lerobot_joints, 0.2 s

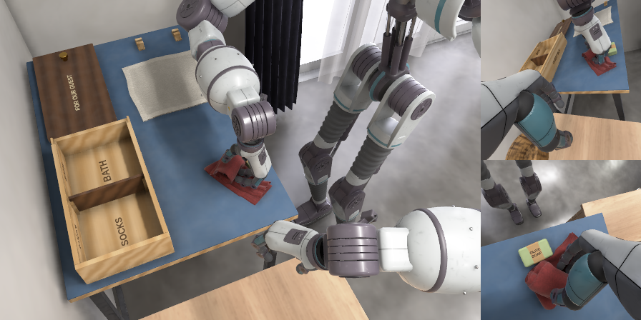R joints 59 22 -80 110 49 -100 -40, 471 12 53, 36 -57 -74, -39 63 -67, 43, tips 21 27 153, 30 89 155, 5 92 155. L joints 21 64 -19 112 87 -64 -39, 530 343 150, 0 0 -100, -46 89 0, 52, tips 21 -22 153, 30 -94 154, 6 -94 154. Torso joints 554. Camera 809 629 1038, -30 -51 -80, -86 50 0
{"right_j1.pos": 59.1, "right_j2.pos": 21.9, "right_j3.pos": -79.6, "right_j4.pos": 109.6, "right_j5.pos": 48.6, "right_j6.pos": -99.6, "right_j7.pos": -40.3, "right_grip.pos": 36, "right_thumb_x.pos": 21.2, "right_thumb_y.pos": 27.2, "right_thumb_z.pos": 152.9, "right_index_x.pos": 29.9, "right_index_y.pos": 88.8, "right_index_z.pos": 154.5, "right_middle_x.pos": 5.3, "right_middle_y.pos": 91.7, "right_middle_z.pos": 154.7, "left_j1.pos": 21.1, "left_j2.pos": 63.8, "left_j3.pos": -18.5, "left_j4.pos": 112.2, "left_j5.pos": 86.6, "left_j6.pos": -64.1, "left_j7.pos": -39.0, "left_grip.pos": 44, "left_thumb_x.pos": 21.4, "left_thumb_y.pos": -21.9, "left_thumb_z.pos": 153.1, "left_index_x.pos": 29.7, "left_index_y.pos": -94.2, "left_index_z.pos": 154.2, "left_middle_x.pos": 6.1, "left_middle_y.pos": -94.2, "left_middle_z.pos": 154.5, "t1.pos": 554.3}

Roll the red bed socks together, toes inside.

{"right_j1.pos": 59.1, "right_j2.pos": 21.4, "right_j3.pos": -77.6, "right_j4.pos": 111.6, "right_j5.pos": 50.7, "right_j6.pos": -100.6, "right_j7.pos": -38.3, "right_grip.pos": 50, "right_thumb_x.pos": 21.2, "right_thumb_y.pos": 16.6, "right_thumb_z.pos": 152.9, "right_index_x.pos": 29.9, "right_index_y.pos": 99.5, "right_index_z.pos": 154.5, "right_middle_x.pos": 5.4, "right_middle_y.pos": 100.3, "right_middle_z.pos": 154.6, "left_j1.pos": 21.1, "left_j2.pos": 63.8, "left_j3.pos": -18.6, "left_j4.pos": 112.3, "left_j5.pos": 86.4, "left_j6.pos": -64.1, "left_j7.pos": -38.9, "left_grip.pos": 44, "left_thumb_x.pos": 21.5, "left_thumb_y.pos": -21.7, "left_thumb_z.pos": 153.1, "left_index_x.pos": 29.6, "left_index_y.pos": -94.3, "left_index_z.pos": 154.2, "left_middle_x.pos": 6.1, "left_middle_y.pos": -94.4, "left_middle_z.pos": 154.1, "t1.pos": 554.4}
